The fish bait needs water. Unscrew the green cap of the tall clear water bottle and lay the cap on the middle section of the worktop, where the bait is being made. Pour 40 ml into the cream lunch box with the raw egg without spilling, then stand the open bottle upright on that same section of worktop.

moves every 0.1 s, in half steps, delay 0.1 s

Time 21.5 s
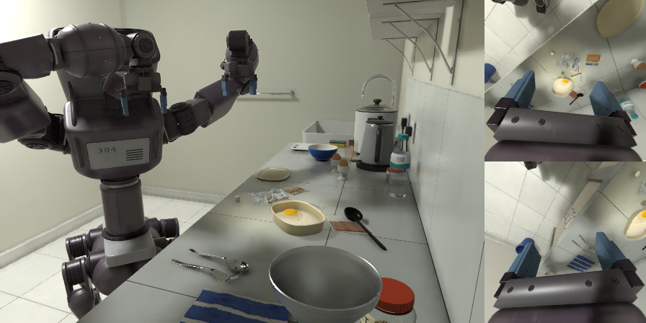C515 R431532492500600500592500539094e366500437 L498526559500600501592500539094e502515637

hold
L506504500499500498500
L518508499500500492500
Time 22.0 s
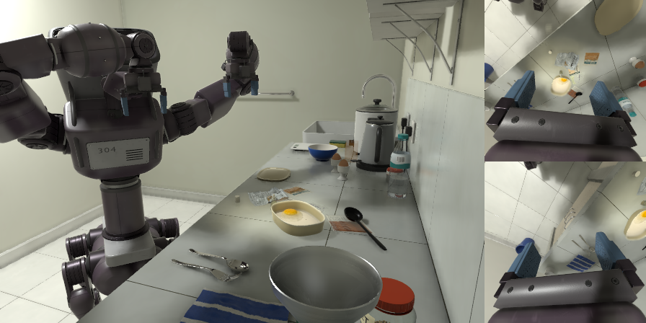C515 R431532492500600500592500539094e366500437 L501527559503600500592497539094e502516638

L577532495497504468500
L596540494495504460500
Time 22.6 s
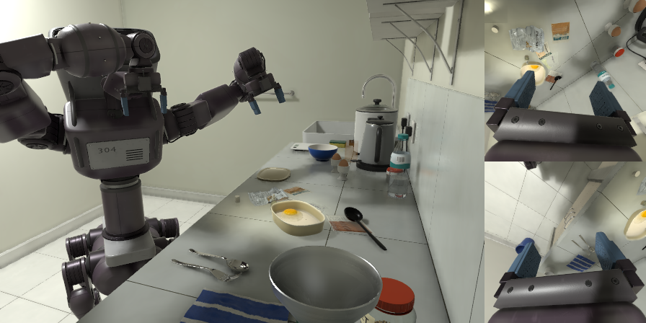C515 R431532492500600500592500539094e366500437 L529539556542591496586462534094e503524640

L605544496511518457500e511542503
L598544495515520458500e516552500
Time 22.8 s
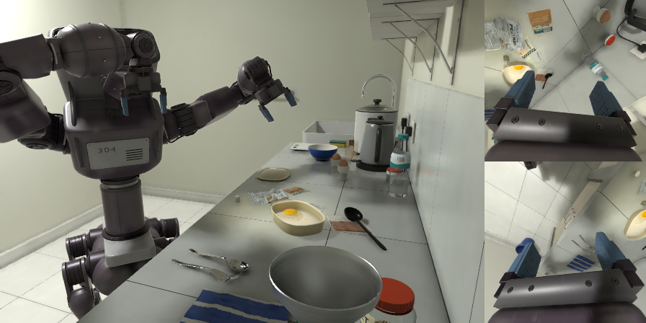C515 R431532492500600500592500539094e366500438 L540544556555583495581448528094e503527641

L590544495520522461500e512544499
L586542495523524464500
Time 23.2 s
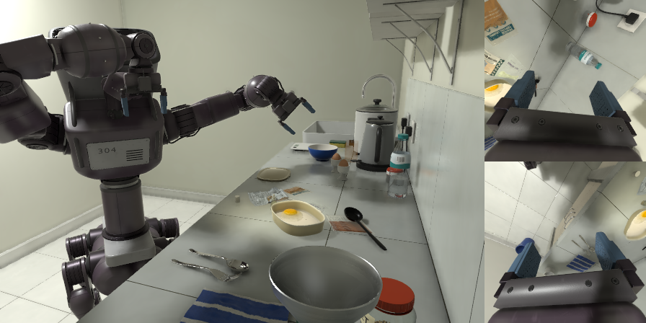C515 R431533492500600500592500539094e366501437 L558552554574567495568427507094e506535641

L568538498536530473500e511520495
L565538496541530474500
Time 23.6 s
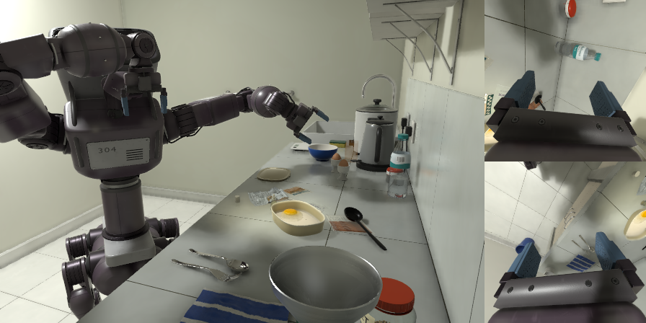C515 R431533492500600500592500539094e366500438 L572560554584554494551418474094e507537640

L563536497541530476500
L563536497543530475500
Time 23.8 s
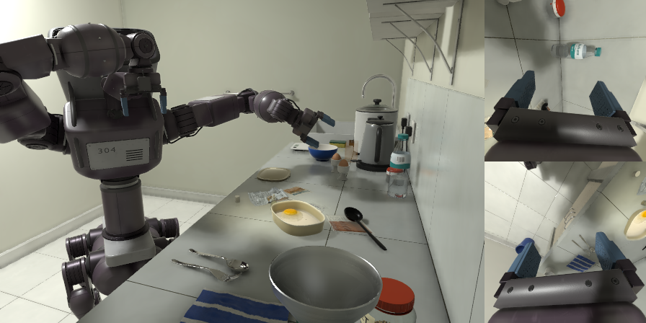C515 R431533492500600500592500539094e366501437 L578563553587548492540419457094e509538639

L561536495543530475500
L561538495543530475500e515508487
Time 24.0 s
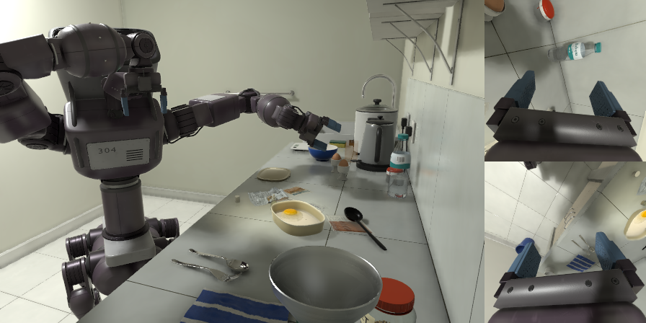C515 R431532492500600500592500539094e366501437 L585567552590541489528424442094e510537637

L563538495541530476500e517518487
L563536495541530476500e518510482
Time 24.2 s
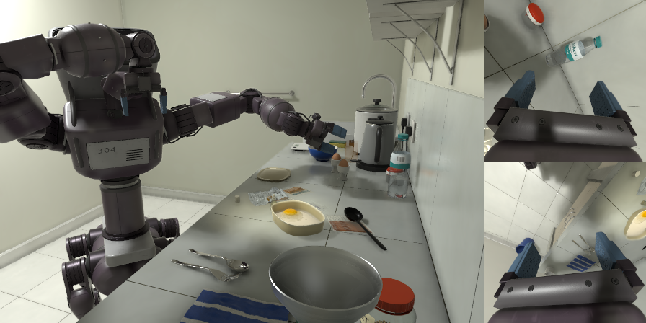C515 R431532492500600500592500539094e366501437 L591571552592535485515431429094e511537636

L560536493544530477500e521498478
L560538493544530477500e522500475
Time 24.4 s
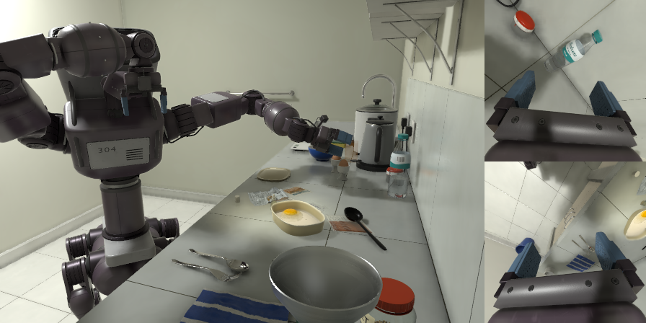C515 R431532492500600500592500539094e366500438 L597574551593530480502441419094e513538634

L560538493543530475500e523500473
L559538496541530476500
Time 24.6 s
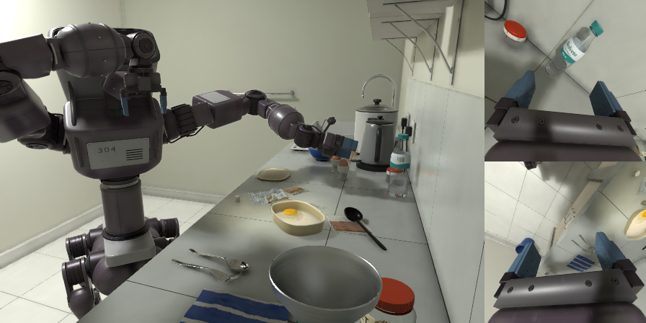C515 R431532492500600500592500539094e366500438 L603578550593525474488455412094e515538632

L558538492541528476500
L557536494538526479500
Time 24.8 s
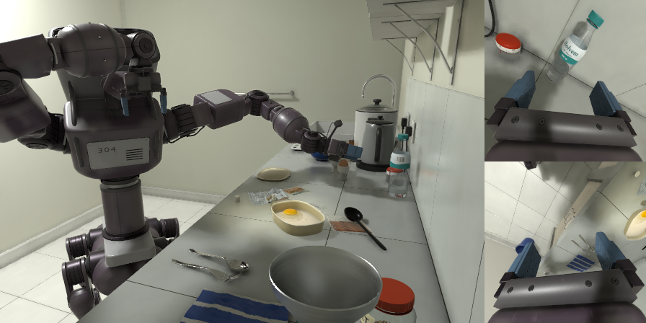C515 R431533492500600500592500539094e366500438 L609582549592521468475469408094e518538629

L548530495534524482500
L539524497529520486500
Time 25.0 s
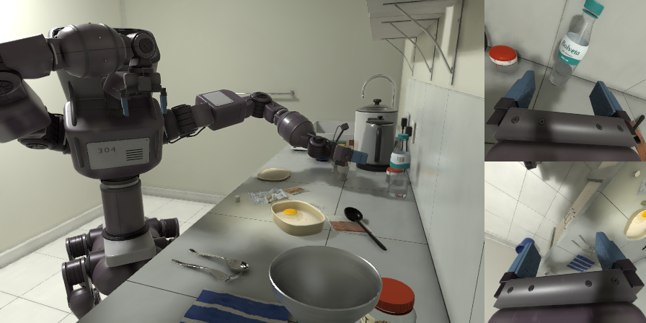C515 R431532492500600500592500539094e366500438 L615586549591519462465484408094e520540626

L528518496521514488500
L518514499514510492500
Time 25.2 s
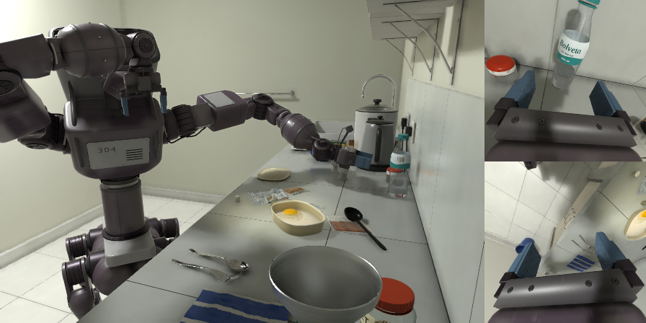C515 R431532492500600500592500539094e366500438 L619588548589518458458495409094e522542624

L510508499507506496500
hold
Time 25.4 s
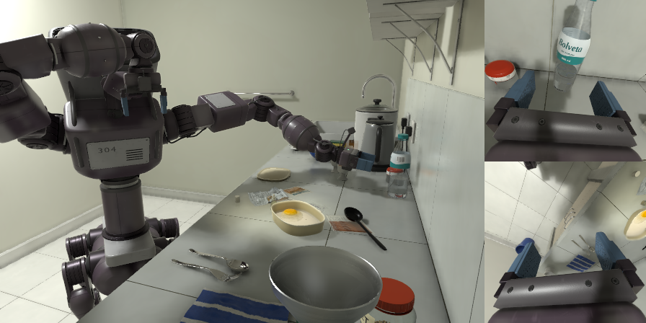C515 R431533492500600500592500539094e366500438 L620589548588518456456499410094e523544623

hold
L502500499
L507502496
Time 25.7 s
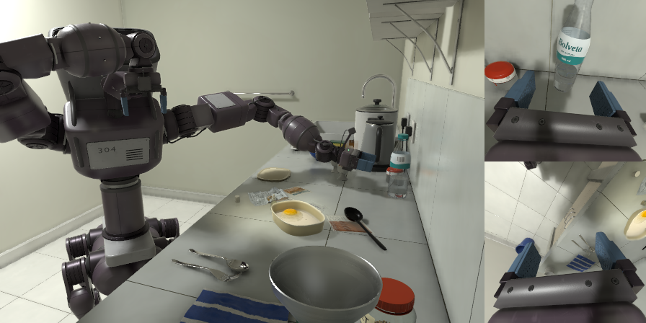C515 R431532492500600500592500539094e366500438 L621590548588518455455500411094e523545622

L516506489
L526512482
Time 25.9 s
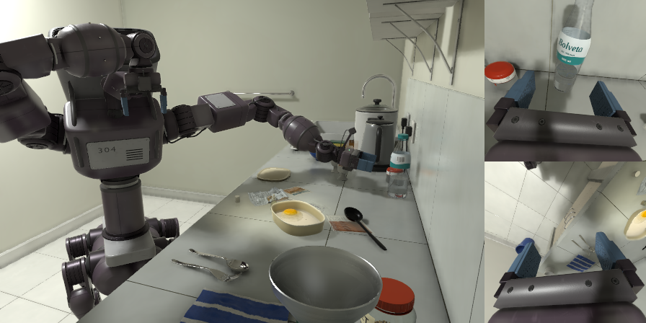C515 R431532492500600500592500539094e366500438 L621590548588518456455500411094e523545622

L539514475
L550518469
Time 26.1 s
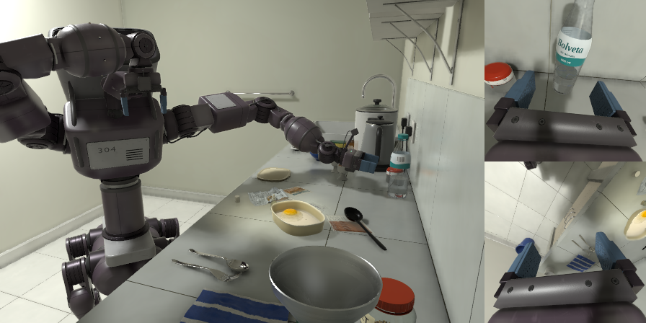C515 R431532492500600500592500539094e366500438 L623590547588517456455500411094e525546619

L555518466498500501497
L553516468
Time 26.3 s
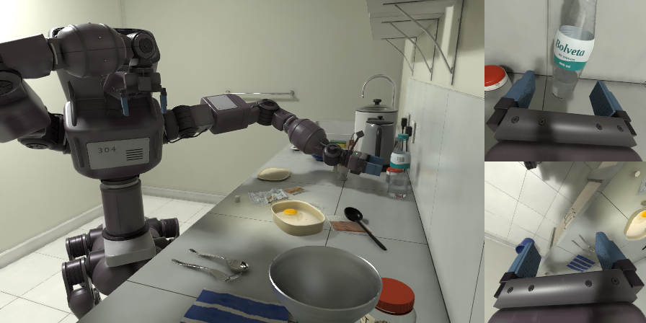C515 R431532492500600500592500539094e366500438 L628593543588517455455500411094e528548614

L549512474
L545508475500500500497
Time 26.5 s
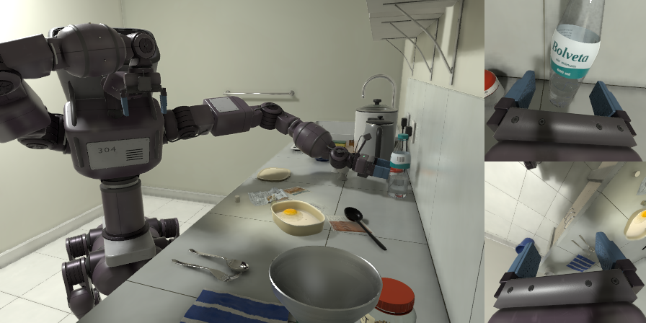C515 R431533492500600500592500539094e366500438 L634594540588517455455499411091e531552609

L542508480
L535506484502498499497
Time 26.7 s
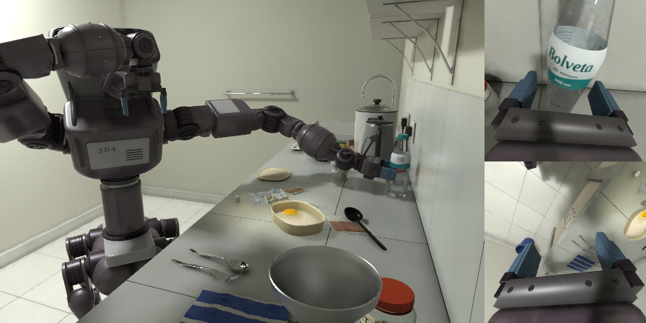C515 R431532492500600500592500539094e366500438 L639595537588517455455499411088e533555604

L524506489
L510502493500500500500
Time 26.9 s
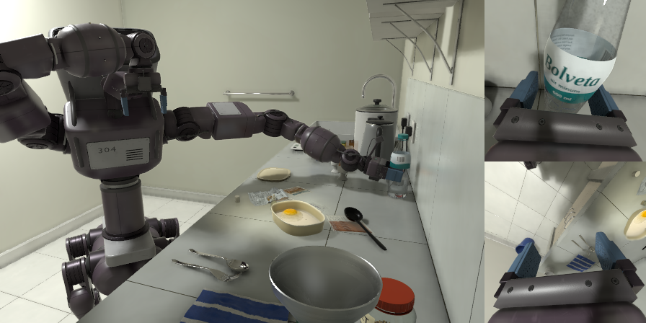C515 R431533492500600500592500539094e366500438 L643596535588517456455500411085e534558600

hold
hold
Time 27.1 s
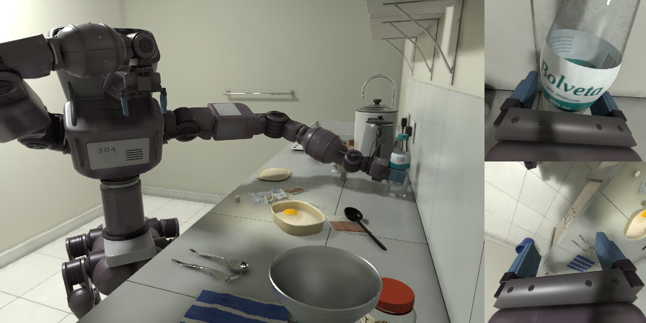C515 R431532492500600500592500539094e366500438 L644596534588517456455500411085e534559598

L500498500500500500497
hold
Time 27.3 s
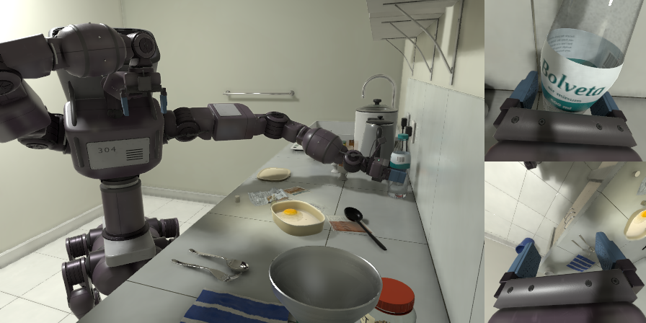C515 R431532492500600500592500539094e366500438 L644596534588517456455500411085e534559598

L500500500500500500497
hold
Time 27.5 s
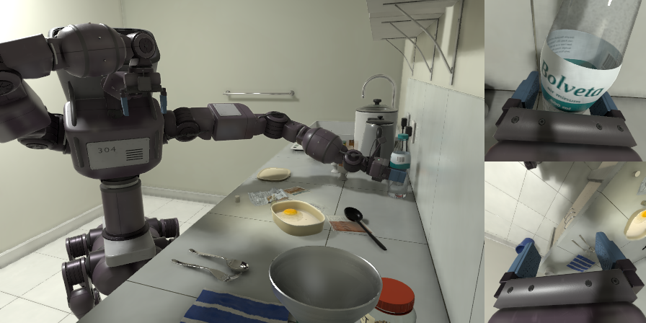C515 R431532492500600500592500539094e366500438 L644596534588517456455500411082e534559598

L500500500500500500497
L500500500
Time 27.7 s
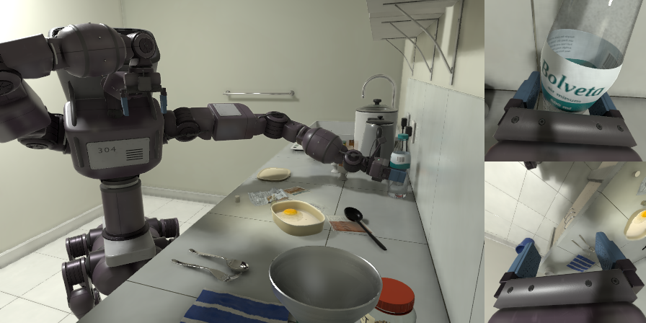C515 R431532492500600500592500539094e366500438 L644596534588517456455500411079e534559598

L500500500500500500497
hold
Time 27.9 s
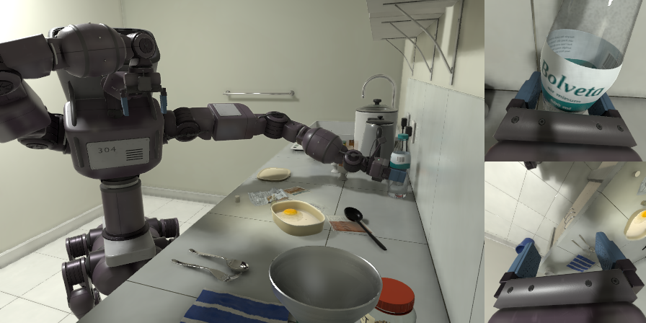C515 R431532492500600500592500539094e366500438 L644596534588517456455500411076e534559598

L500500500500500500497
hold
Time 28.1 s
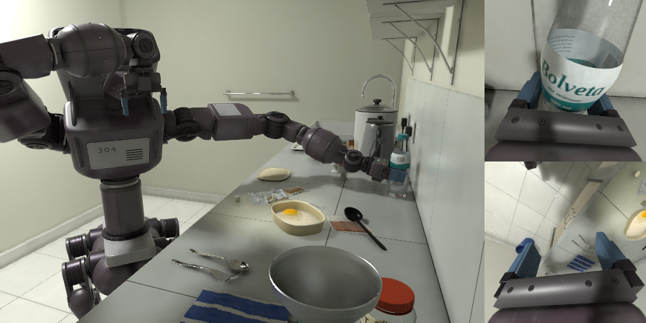C515 R431532492500600500592500539094e366500438 L644596534588517456455500411073e534559598

L500500500500500500497
hold
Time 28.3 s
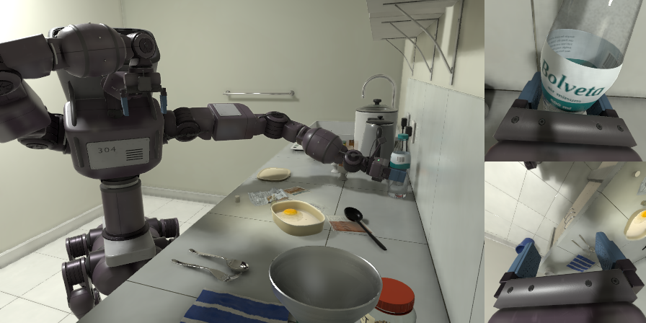C515 R431532492500600500592500539094e366500438 L644596534588517456455500411070e534559598

L500500500500500500497
hold
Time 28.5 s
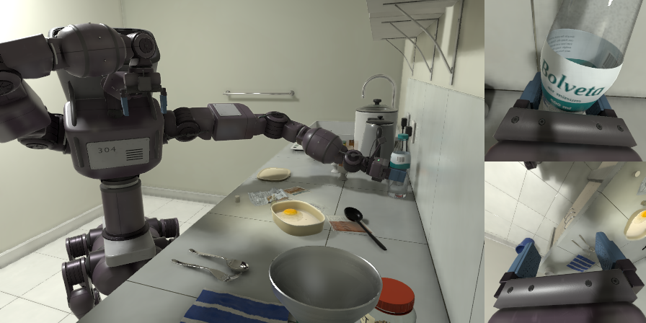C515 R431532492500600500592500539094e366500438 L644596534588517456455500411067e534559598

L500500500500500500497
hold
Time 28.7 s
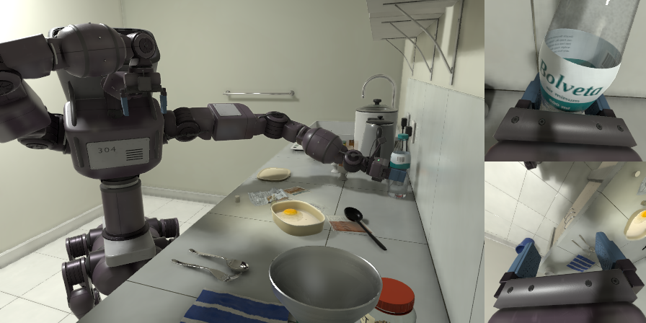C515 R431532492500600500592500539094e366500438 L644596534588517456455500411064e534559598

L500500500500500500497
hold
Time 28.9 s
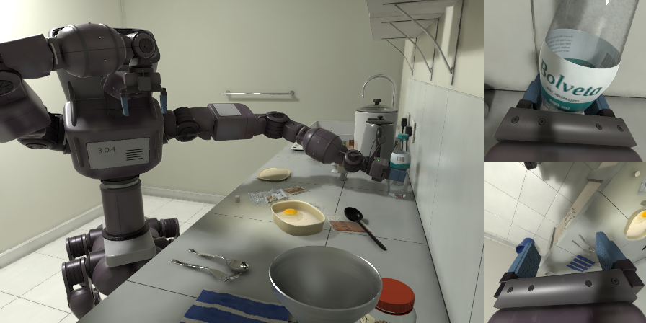C515 R431532492500600500592500539094e366500438 L644596534588517456455500411062e534559598

L500500500500500500497
L500500500500500500497
